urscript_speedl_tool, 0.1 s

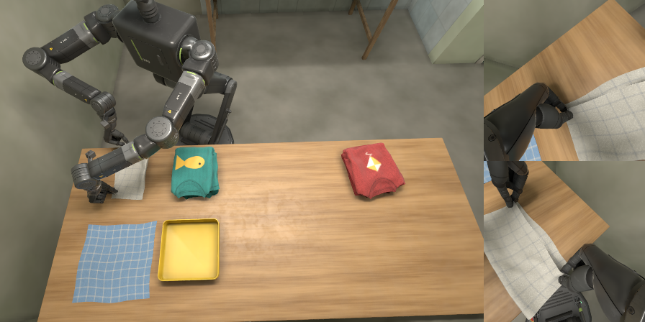R -541 1045 575, 51 86 -9, -81 43 -40, 0, tips 12 39 125, 17 51 125, 6 45 63, -10 43 56, -22 42 51. L -551 1045 341, 46 88 7, 87 -47 13, 0, tips 20 -43 125, 17 -52 126, 6 -45 63, -10 -43 56, -22 -42 51. Base. Camera 1074, -1 91 42, 100 1 0

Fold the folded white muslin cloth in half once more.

speedl(in_tool([-0.002, 0.013, -0.007, 0.00, 0.00, 0.00]), a=5) # right
rq_move(255) # right
set_thumb([0.000, 0.000, 0.000]) # right
set_index([0.000, 0.000, 0.000]) # right
set_middle([0.000, 0.000, 0.000]) # right
set_ring([0.000, 0.000, 0.000]) # right
set_little([0.000, 0.000, 0.000]) # right
speedl(in_tool([-0.004, -0.007, 0.003, 0.00, 0.00, 0.00]), a=5) # left
rq_move(255) # left
set_thumb([0.000, 0.000, 0.000]) # left
set_index([0.000, 0.000, 0.000]) # left
set_middle([0.000, 0.000, 0.000]) # left
set_ring([0.000, 0.000, 0.000]) # left
set_little([0.000, 0.000, 0.000]) # left
set_base([0.000, 0.000, 0.00])
